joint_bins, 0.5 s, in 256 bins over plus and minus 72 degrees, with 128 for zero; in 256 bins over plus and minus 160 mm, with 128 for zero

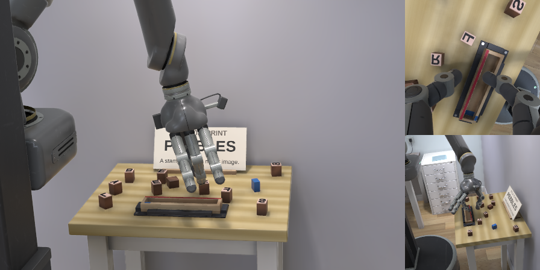R joints 31 38 7 120 145 -26 2, 475 -252 80, 1 -21 -98, -95 -30 6, 32, tips 0 -29 176, 30 126 155, 0 26 178, -30 126 155. Torso joints 809. Camera -920 -499 587, 95 16 -29, 16 -99 -3

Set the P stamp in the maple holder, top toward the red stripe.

153 138 162 115 132 106 74 53 128 128 128 128 128 128 128 128 128 128 128 128 128
